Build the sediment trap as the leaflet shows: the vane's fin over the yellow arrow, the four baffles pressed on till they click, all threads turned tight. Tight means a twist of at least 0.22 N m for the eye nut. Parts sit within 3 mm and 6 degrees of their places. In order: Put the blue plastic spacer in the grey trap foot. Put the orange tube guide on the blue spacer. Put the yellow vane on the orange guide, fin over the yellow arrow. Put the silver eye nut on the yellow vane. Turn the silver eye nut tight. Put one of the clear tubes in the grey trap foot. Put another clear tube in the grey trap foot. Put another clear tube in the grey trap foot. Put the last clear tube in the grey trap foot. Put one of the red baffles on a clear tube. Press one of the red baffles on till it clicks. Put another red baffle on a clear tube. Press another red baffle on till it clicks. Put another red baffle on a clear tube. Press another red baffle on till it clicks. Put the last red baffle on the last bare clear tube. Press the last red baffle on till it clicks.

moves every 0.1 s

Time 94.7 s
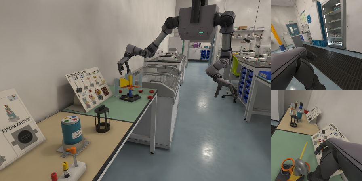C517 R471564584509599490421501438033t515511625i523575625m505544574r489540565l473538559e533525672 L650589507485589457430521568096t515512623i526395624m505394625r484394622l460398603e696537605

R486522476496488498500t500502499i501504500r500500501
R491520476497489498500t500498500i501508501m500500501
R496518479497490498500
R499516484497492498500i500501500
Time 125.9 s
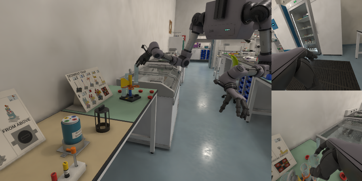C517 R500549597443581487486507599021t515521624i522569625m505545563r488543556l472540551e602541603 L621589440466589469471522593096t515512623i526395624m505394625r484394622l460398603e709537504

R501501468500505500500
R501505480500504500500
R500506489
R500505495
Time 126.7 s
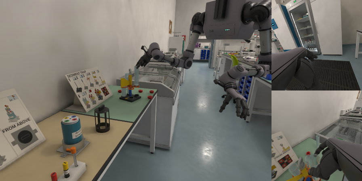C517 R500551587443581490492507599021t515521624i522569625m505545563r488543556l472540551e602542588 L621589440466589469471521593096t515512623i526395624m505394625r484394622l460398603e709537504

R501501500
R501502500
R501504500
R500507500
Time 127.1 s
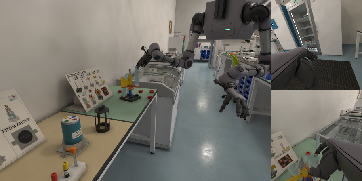C517 R501552587443581490492507599021t515521624i522569625m505545563r488543556l472540551e603542588 L621589440466589469471521593096t515512623i526395624m505394625r484394622l460398603e709537504

R500509500
R500510500
R500507500
hold
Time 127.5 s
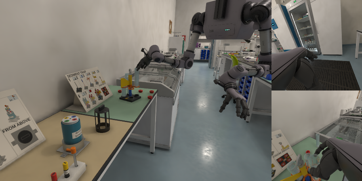C517 R501556587443581490492507599021t515521624i522569625m505545563r488543556l472540551e604543589 L621589440466589469471521593096t515512623i526395624m505394625r484394622l460398603e709537504

hold
hold
hold
R500511501
R499524501
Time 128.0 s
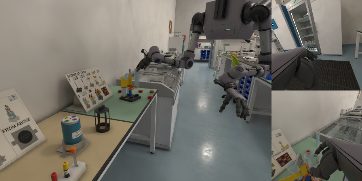C517 R501559587443581490492507599021t515521624i522569625m505545563r488543556l472540551e605543589 L621589440466589469471521593096t515512623i526395624m505394625r484394622l460398603e709537504

R499534501
R500535500
R500530500
R500522500
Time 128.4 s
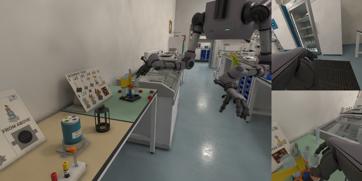C517 R500572587443581490492507599021t515521624i522569625m505545563r488543556l472540551e607543590 L622589440466589469471521593096t515512623i526395624m505394625r484394622l460398603e709537504

R500514500
R501510500
R501508500
R500505500
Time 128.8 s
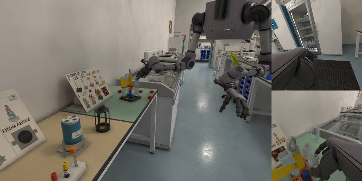C517 R501576587443581490492507599021t515521624i522569625m505545563r488543556l472540551e608543590 L621589440466589469471521593096t515512623i526395624m505394625r484394622l460398603e709537504

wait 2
R500500500
hold
Rt503514498i499487497
R500501500t501505499i500495499
R500502500t500499500i500501500
hold
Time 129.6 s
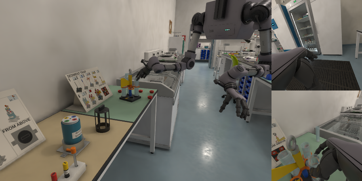C517 R500577587443581490492507599023t515520624i523570626m505545563r488543556l472540551e608543590 L621589440466589469471521593096t515512623i526395624m505394625r484394622l460398603e709537504

Rt500499500
Rt500499500i500501500
Rt500497500i500503500
Rt500494500i501508500m500499503r500499503l500499502
Rm500500506r500498506l500499504
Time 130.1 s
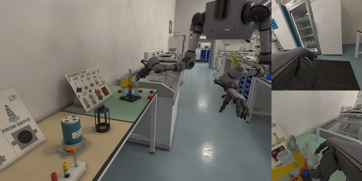C517 R500577587443581490492507599028t515516624i523574626m505545563r488542556l472539551e608543590 L621589440466589469471521593096t515512623i526395624m505394625r484394622l460398603e709537504

Rt500497500m500500506r500497507l500499504
Rm500500506r500499506l500499505
R504494501m500499505r500500504l500499504
R510485502m500499504r500500503l500499504
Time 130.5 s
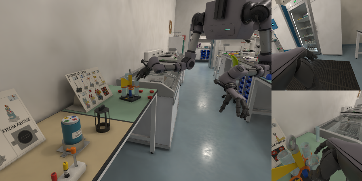C517 R501576587443581490491507599033t515513624i523579626m505544571r489540564l473538557e608543590 L621589440466589469471521593096t515512623i526395624m505394625r484394622l460398603e709537504

R510482510500501500500t500497500i500504500m500500503r500500502
R503484521500502500500
R495487535500503500500i500503500m500500501
R490490545500503500500
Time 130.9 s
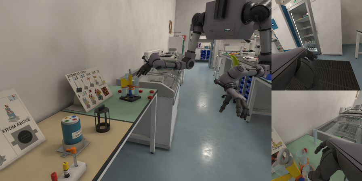C517 R503570595442581491494507600037t515511624i524582626m505544574r489540566l473537559e609543598 L621589440466589469471521593096t515512623i526395624m505394625r484394622l460398603e709537504

R487492550500504500500
R486494551500504500500
R485497551500506500500
R485501550501508500500
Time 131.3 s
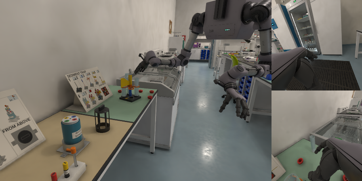C517 R497568616442581494500507600038t515510624i524582626m505544574r489540566l473537559e603539617 L621589440466589469471521593096t515512623i526395624m505394625r484394622l460398603e709537504

R484503551501509500500
R484504551501508500500
R485503550501507500500
R486502550500505500500
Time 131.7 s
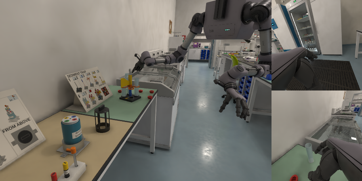C517 R490569638441581502512506599038t515510624i524582626m505544574r489540566l473537559e595532628 L621589440466589469471521593096t515512623i526395624m505394625r484394622l460398603e709537504

R486500548500504501500
R486500547501504501500
R487503536
R489505525501502500500
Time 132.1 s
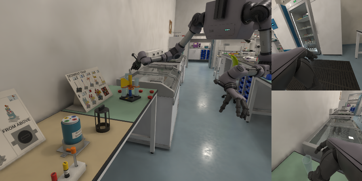C517 R484570657441580505516506598038t515510624i524582626m505544574r489540566l473537559e590525635 L621589440466589469471521593096t515512623i526395624m505394625r484394622l460398603e709537504

R493504514
R497502505
R499501501
hold
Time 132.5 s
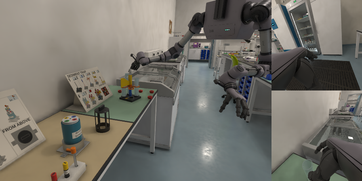C517 R482571660441580506517505598038t515510624i524582626m505544574r489540566l473537559e588524635 L621589440466589469471521593096t515512623i526395624m505394625r484394622l460398603e709537504

hold
R495508500500501500500
R489516501t500502500i500498500
R484520500t500506500i499495500
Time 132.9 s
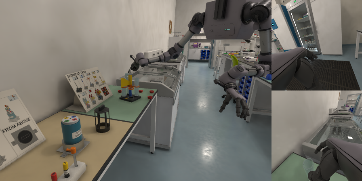C517 R480574661441581507518505598037t515511624i524582626m505544574r489540566l473537559e585525631 L622589440466589469471521593096t515512623i526395624m505394625r484394622l460398603e709537504

R484520500t500505500
R489516500t500504500i499495500
R493511500t500503500i499495500
R496505500t500503500i499495500
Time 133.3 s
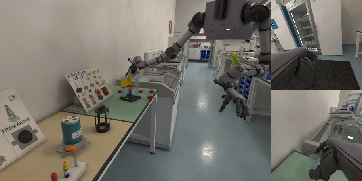C517 R475581661441581506518505598029t515516624i523576626m505544574r489540566l473537559e578525623 L621589440466589469471521593096t515512623i526395624m505394625r484394622l460398603e709537504

Rt500503500i499495500
Rt500504500i499494500
Rt500504500i499494500
Rt500501500i500499500
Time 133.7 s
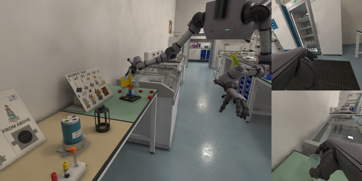C517 R475581661441580507518505598023t515519625i523570626m505544574r489540566l473537559e578525622 L621589440466589469471521593096t515512623i526395624m505394625r484394622l460398603e709537504

Rt501506499i500494498m500500499r500500499
Rt501513497i499488496m500500497r500500497l500500498
R500497500t502518496i499482495
R499493499499499500500i499484495m500500497r500500497l500500497
